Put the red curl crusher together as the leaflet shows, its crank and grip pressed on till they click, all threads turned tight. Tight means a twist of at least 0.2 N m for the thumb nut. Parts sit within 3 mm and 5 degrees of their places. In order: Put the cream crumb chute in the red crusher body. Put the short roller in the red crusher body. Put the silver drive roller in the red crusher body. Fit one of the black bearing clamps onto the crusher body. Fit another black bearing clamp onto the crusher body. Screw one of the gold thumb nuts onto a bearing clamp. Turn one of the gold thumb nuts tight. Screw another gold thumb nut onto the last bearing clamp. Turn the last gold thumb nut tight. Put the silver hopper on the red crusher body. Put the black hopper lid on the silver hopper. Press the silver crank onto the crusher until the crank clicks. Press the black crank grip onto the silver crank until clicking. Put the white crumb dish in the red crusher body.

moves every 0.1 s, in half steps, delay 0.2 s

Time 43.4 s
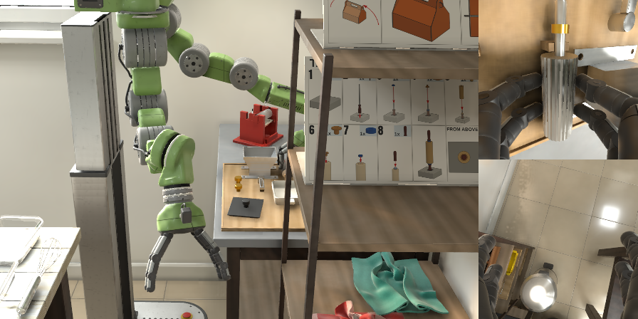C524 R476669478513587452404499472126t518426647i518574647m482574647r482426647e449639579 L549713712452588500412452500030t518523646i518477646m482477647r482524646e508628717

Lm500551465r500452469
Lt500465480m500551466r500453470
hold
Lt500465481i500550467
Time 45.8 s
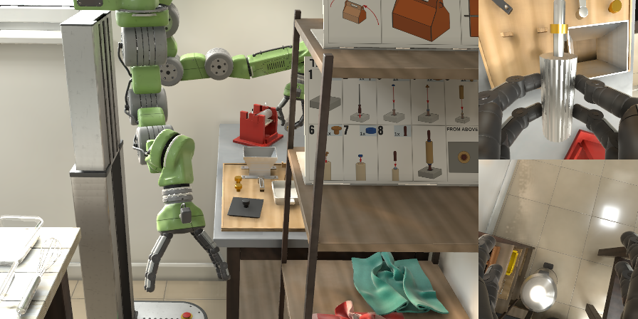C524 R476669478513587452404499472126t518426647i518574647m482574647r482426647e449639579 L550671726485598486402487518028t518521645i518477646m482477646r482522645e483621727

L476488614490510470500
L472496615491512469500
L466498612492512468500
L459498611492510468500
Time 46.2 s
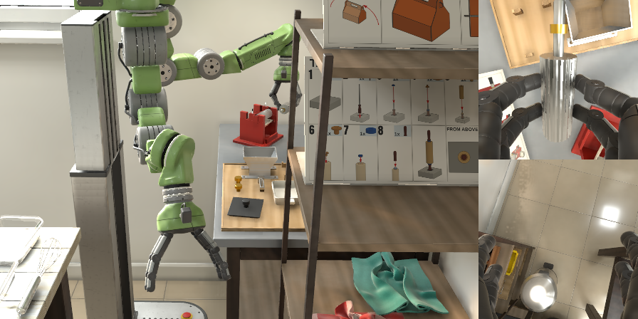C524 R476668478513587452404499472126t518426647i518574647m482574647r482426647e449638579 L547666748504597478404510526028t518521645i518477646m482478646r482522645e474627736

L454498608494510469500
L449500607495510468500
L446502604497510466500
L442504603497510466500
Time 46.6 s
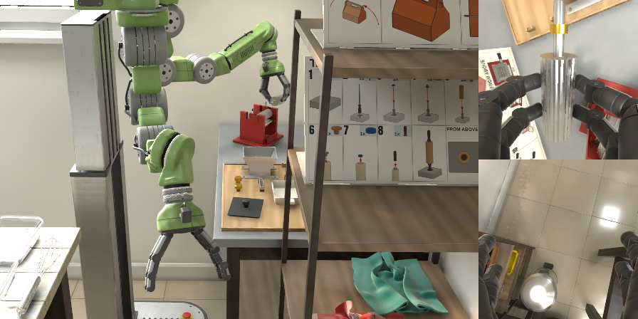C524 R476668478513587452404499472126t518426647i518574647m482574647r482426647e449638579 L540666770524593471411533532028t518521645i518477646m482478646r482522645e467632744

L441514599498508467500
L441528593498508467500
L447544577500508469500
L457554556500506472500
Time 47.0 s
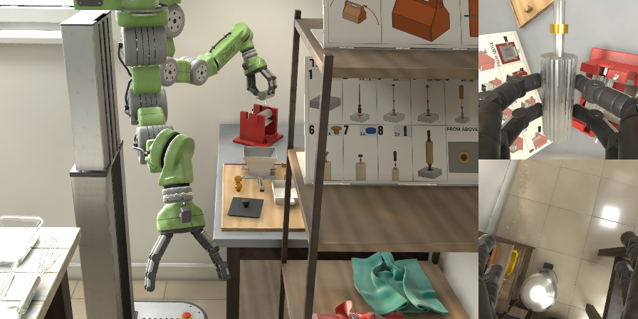C524 R476668478513587452404499472126t518426647i518574647m482574647r482426647e449638579 L530668791544583466424554536028t518521645i518477646m482478646r482522645e460637752

L469550534501504479500
L479536519501502487500
L489516509
L494504500501500499500
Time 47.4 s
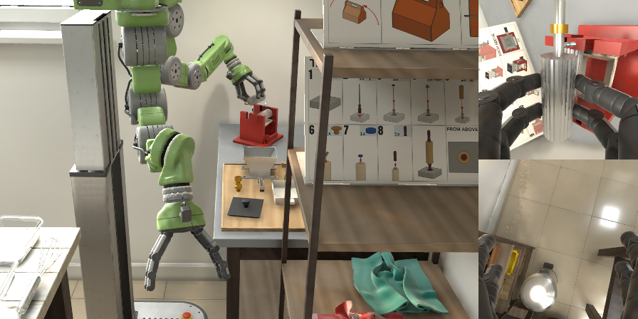C524 R476668478513587452404499472126t518426647i518574647m482574647r482426647e450638579 L523678802557574463437568539028t518521645i518477646m482478646r482522645e456643756

hold
hold
hold
hold
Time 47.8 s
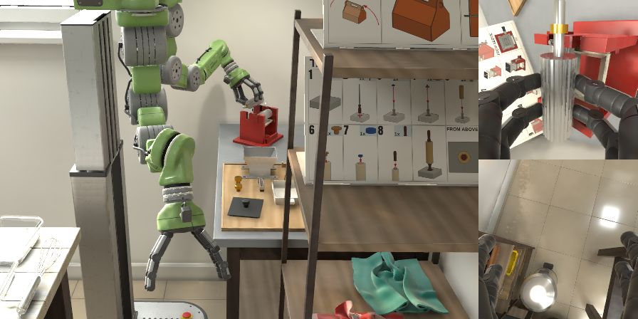C524 R476668478513587452404499472126t518426647i518574647m482574647r482426647e450638579 L522680803557573463438568539028t518521645i518477646m482478646r482522645e455643756

hold
L499498499
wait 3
L496500499
L494504497499502499500
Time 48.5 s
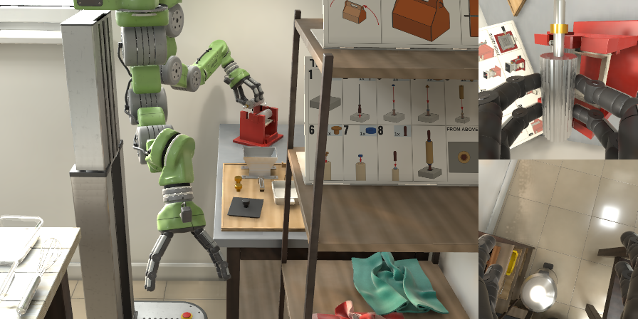C524 R476668478513587452404499472126t518426647i518574647m482574647r482426647e450638579 L522680802557573463438568539028t518521645i518477646m482478646r482522645e455643755

L494514497
L497524500
L497530500
L497528500
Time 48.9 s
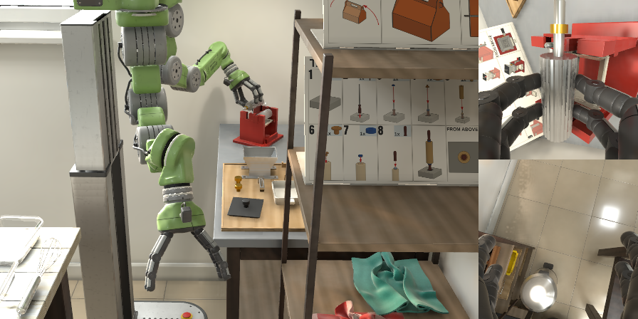C524 R476668478513587452404499472126t518426647i518574647m482574647r482426647e450638579 L522683802557573462439568540028t518521645i518477646m482478646r482522645e455645755

L496526499t500466481r500453471
L497526500
L494528500
L494522500
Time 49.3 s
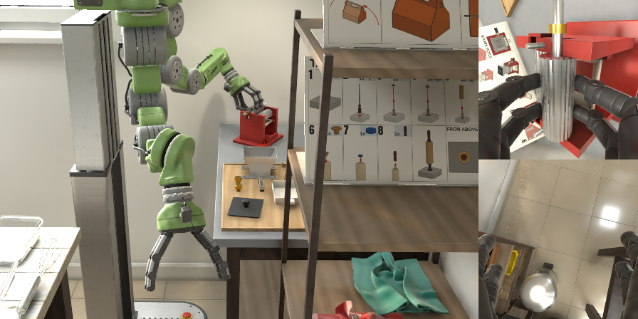C524 R476668478513587452404499472126t518426647i518574647m482574647r482426647e450638579 L522690802557573462439569539028t519521645i518477646m482478646r482522645e455647755

L494510500t500465481i500551465r500453470
hold
hold
L496500501t500473487i500542476m500542476r500462480
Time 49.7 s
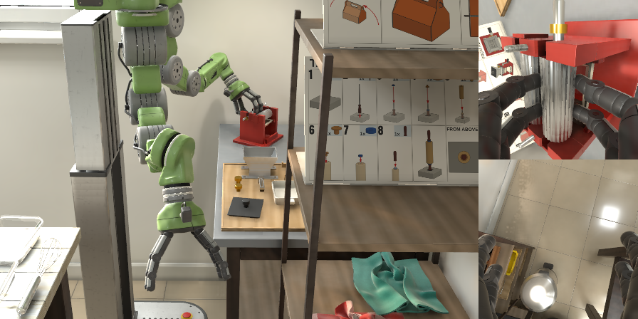C524 R476668478513587452404499472126t518426647i518574647m482574647r482426647e450638579 L522693802558573463439569539028t519521645i518477646m482478646r482522645e455648755

Lt500490497i500516495m500516495r500486496
Lt500501500i500500501m500500501r500500501
L494498500t500501500i500499500m500499500r500501500
Lt500501500i500499500m500499500r500501500
Lt500501499i500499499m500499499r500501499
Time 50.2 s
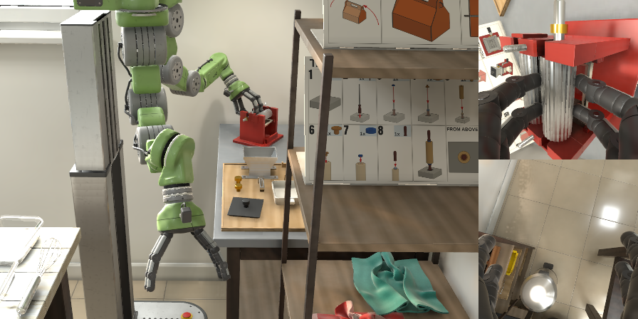C524 R476668478513587452404499472126t518426647i518574647m482574647r482426647e450638579 L522693802558573463439569540033t519524646i518475647m482475647r482524646e455648755

Lt500503499i500498499m500498499r500502499
Lt500502500i500498499r500502500
hold
Li500499500m500499500
Lt500501500m500498500r500502500
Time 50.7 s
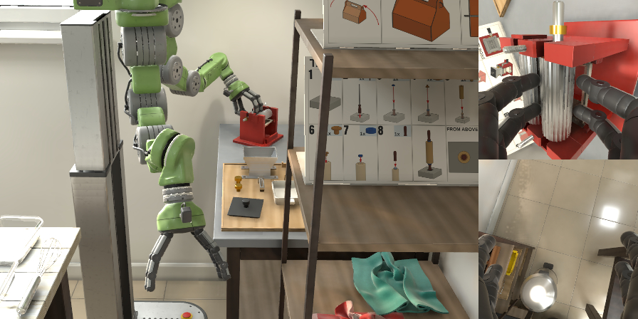C524 R476668478513587452404499472126t518426647i518574647m482574647r482426647e450639579 L522693802557573463439568540038t519526645i518472646m482473646r482526646e455648755

Lt500502501
Lr500502501
hold
Lt500501500i500499500
L496496501
L485482510
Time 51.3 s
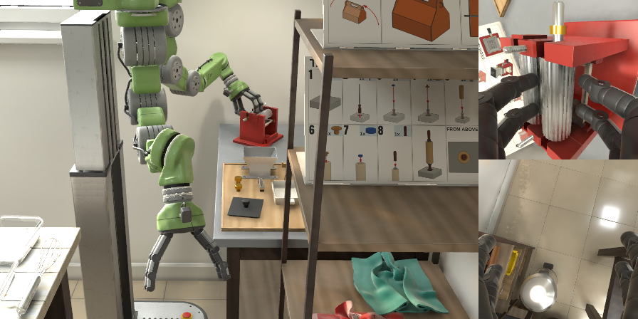C524 R476668478513587452404499472126t518426647i518574647m482574647r482426647e450638579 L522693802557573463439568540040t519528646i518472646m482471646r482529647e455648755

L478462514499498501500t500503500i500497500m500497500r500503499
L493442499496494504500t500509500i500491500m500492500r500509499
L522432474492488509500t500514500i500486500m500487500r500514500
L550434451487484510500t500516500i500483500m500483500r500517500
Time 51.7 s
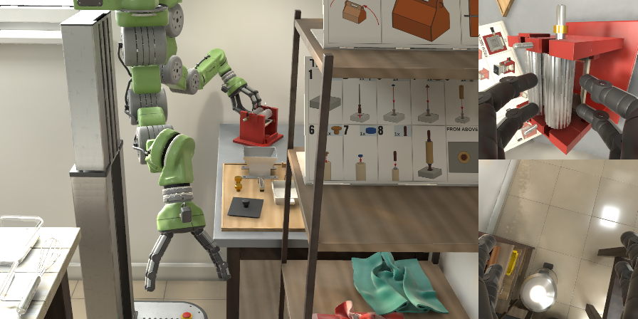C524 R476668478513587452404499472126t518426647i518574647m482574647r482426647e450639579 L519686803557573463437568537048t519532646i518468646m482468646r482532646e454645755

L568440438486480512500t500517500i500482500m500482500r500518500e522492474
L577448432485480513500t500517500i500482500m500482500r500518500
L580452432485480513500t500517500i500482500m500482500r500518500
L580456429486480512500t500512500i500487500m500487500r500513500
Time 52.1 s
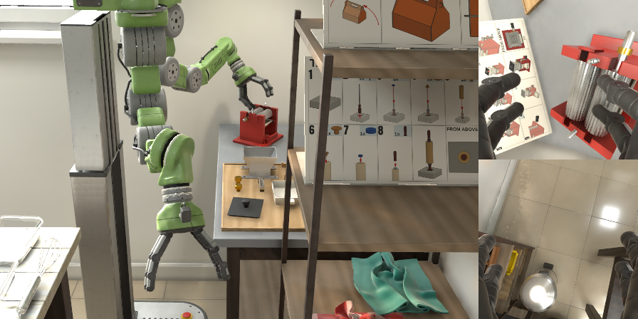C524 R476669478513587452404499472126t518426647i518574647m482574647r482426647e450639579 L532674791555575464427565523091t519554647i518447647m482447647r482554647e458643750

L575464425485480510500t500507500
L574474421485480510500t500502500m500497500
L572488417486480512500
L568506413487478510500
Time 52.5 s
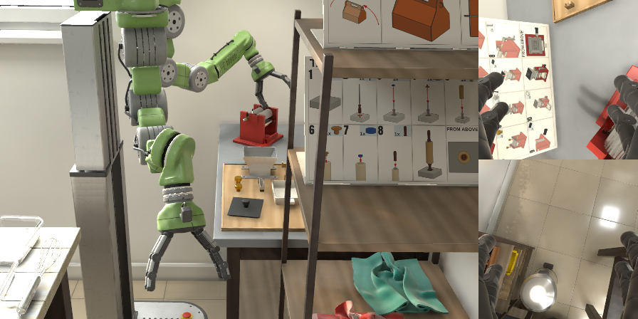C524 R476668478513587452404499472126t518426647i518574647m482574647r482426647e450639579 L548667776554577465419559505117t518567647i518434647m482434647r482566647e463640745

L562520410487478510500
L554532407486478512500
L548536407486478512500
L542536405487478510500
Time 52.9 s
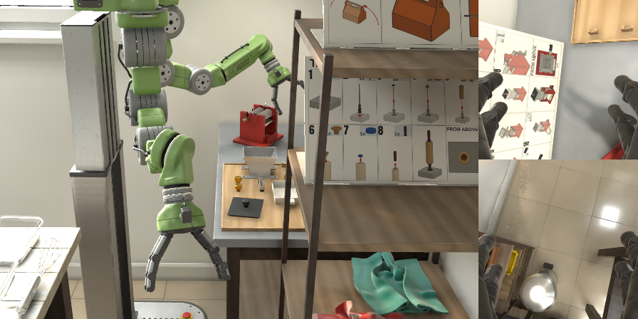C524 R476668478513587452404499472126t518426647i518574647m482574647r482426647e450639579 L562670757552578466415551488116t518566647i518434647m482433647r482566647e466641738

L540530402487480510500
L535524398487480510500
L532518395487478510500
L527514392487478510500
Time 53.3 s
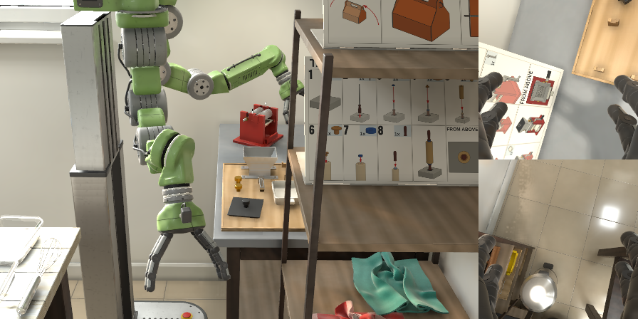C524 R476668478513587452404499472126t518426647i518574647m482574647r482426647e450639579 L570676736550580467414542470116t518566647i518434647m482433647r482566647e468643731

L522512391487478510500
L517514391487478510500
L511516391487478510500
L503522391487478510500
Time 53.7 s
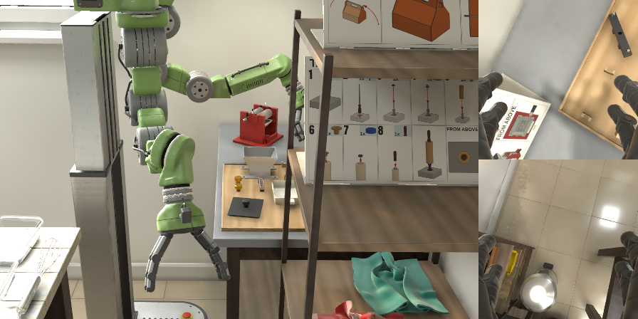C524 R476669478513587452404499472126t518426647i518574647m482574647r482426647e450639579 L575679713549581468417532454116t518566647i518434647m482433647r482566647e469643724

L497528391487478510500
L491534394487478510500
L488534394487478510500
L487536396489478511500e504508467
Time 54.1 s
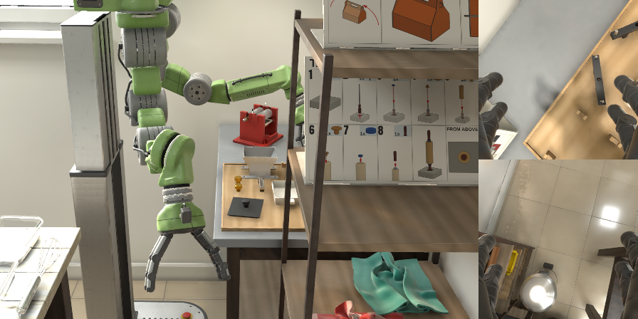C524 R476668478513587452404499472126t518426647i518574647m482574647r482426647e450639579 L575685690548582469424521438116t518566647i518434647m482433647r482566647e469643718

L487536396489478511500e508508466
L486540397487478510500
L486536397489478509500
L484534404489480509500
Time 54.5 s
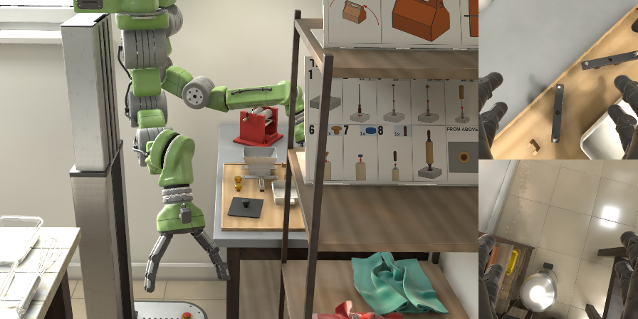C524 R476669478513587452404499472126t518426647i518574647m482574647r482426647e450640579 L573693668546584471434510425116t518566647i518434647m482433647r482566647e471645711

L486530417490482507500
L489524439492486506500
L492514459496490504500
L494504480
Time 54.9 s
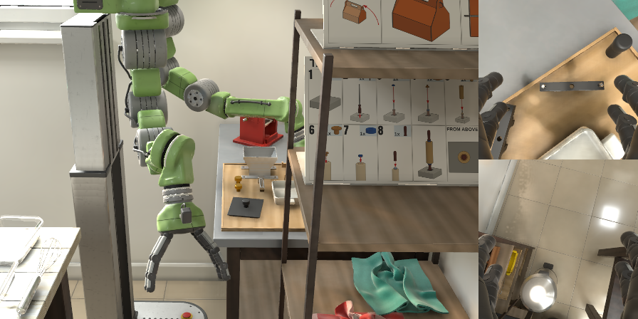C524 R476669478513587452404499472126t518426647i518574647m482574647r482426647e450640579 L570700650545585471444502417116t518566647i518434647m482433647r482566647e473644704

L497500494
hold
hold
hold
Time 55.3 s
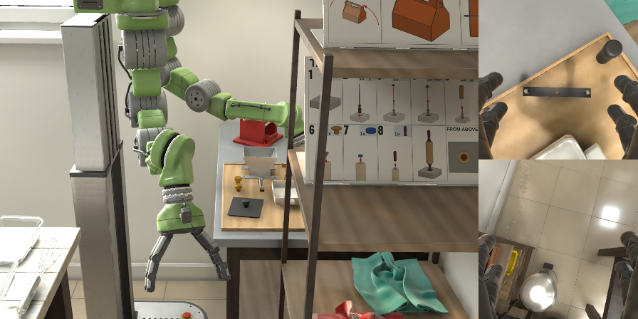C524 R476668478513587452404499472126t518426647i518574647m482574647r482426647e450640579 L570701648545585472446500416116t518566647i518434647m482433647r482566647e474644702

hold
L497498503
L497498506
hold
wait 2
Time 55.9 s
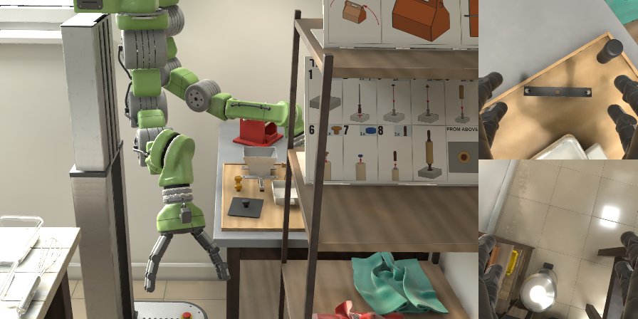C524 R476669478513587452404499472126t518426647i518574647m482574647r482426647e450640579 L570701648545585472446500416116t518566647i518434647m482433647r482566647e474644703

L506514497
L514530491
L517536488
L515532490
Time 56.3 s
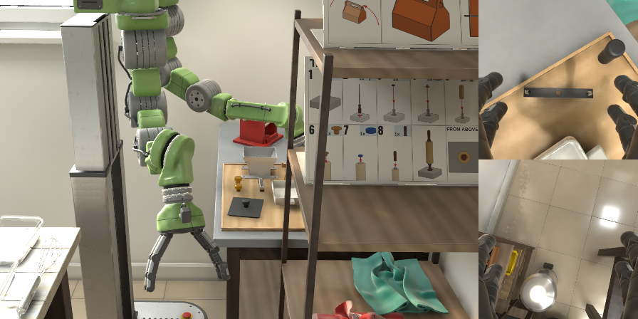C524 R476668478513587452404499472126t518426647i518574647m482574647r482426647e450640579 L571704647544585472446501416116t518566647i518434647m482433647r482566647e476644702

L513528493
L510522496499500499500
L504512499
hold
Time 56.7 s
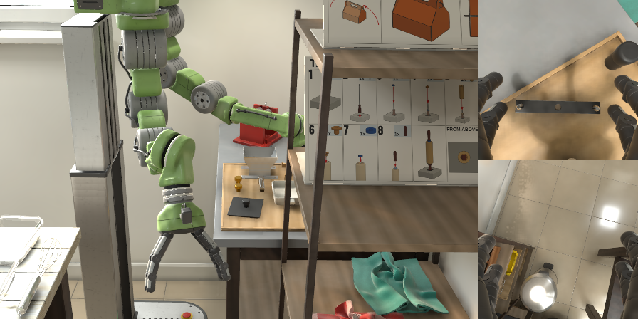C524 R476669478513587452404499472126t518426647i518574647m482574647r482426647e450640579 L575710645544585472446500416116t518566647i518434647m482433647r482566647e480644699

hold
Lt500495500i500503500m500502500r500498500
Lt500490500i500508500m500508500r500492500
Lt500488500i500512500m500511500r500488500
Lt500493500i500506500m500507500r500494500
